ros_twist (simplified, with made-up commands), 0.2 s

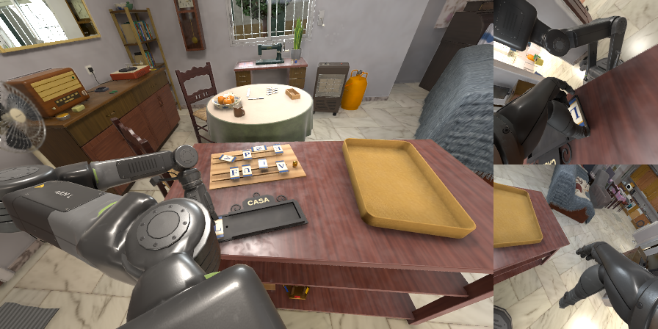R 460 -100 1187, 0 0 -100, 100 0 0, 96, tips 15 -12 123, 21 106 124, 4 106 125, -13 107 122, -28 104 102. L 81 432 836, 19 -8 -98, 30 95 -2, 55, tips 15 1 124, 15 -95 125, 7 -43 74, -10 -41 64, -22 -39 58. Base. Head 62 38. Camera 75 78 1339, 32 70 -64, 88 -47 -8

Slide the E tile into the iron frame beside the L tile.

right_twist: {linear: {x: 0.000, y: 0.000, z: 0.000}, angular: {x: 0.00, y: 0.00, z: 0.00}}
right_gripper: {position: 0.096}
right_thumb: {thumb_x: 0.000, thumb_y: 0.000, thumb_z: 0.000}
right_index: {index_x: 0.000, index_y: 0.000, index_z: 0.000}
right_middle: {middle_x: 0.000, middle_y: 0.000, middle_z: 0.000}
right_ring: {ring_x: 0.000, ring_y: 0.000, ring_z: 0.000}
right_little: {little_x: 0.000, little_y: 0.000, little_z: 0.000}
left_twist: {linear: {x: -0.010, y: 0.003, z: 0.000}, angular: {x: 0.00, y: 0.00, z: 0.00}}
left_gripper: {position: 0.039}
left_thumb: {thumb_x: 0.000, thumb_y: -0.048, thumb_z: 0.000}
left_index: {index_x: 0.000, index_y: 0.051, index_z: 0.000}
left_middle: {middle_x: 0.000, middle_y: 0.000, middle_z: 0.000}
left_ring: {ring_x: 0.000, ring_y: 0.000, ring_z: 0.000}
left_little: {little_x: 0.000, little_y: 0.000, little_z: 0.000}
cmd_vel: {linear: {x: 0.000, y: 0.000}, angular: {z: 0.00}}
head: {pan: 0.00, tilt: 0.00}
